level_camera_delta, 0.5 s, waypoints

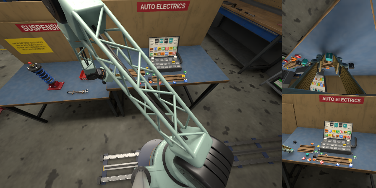R -195 704 701, 50 68 54, -73 0 68, 38. Base. Camera 1585, 0 82 57, 100 0 0

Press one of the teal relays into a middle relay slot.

R500500500500500500479
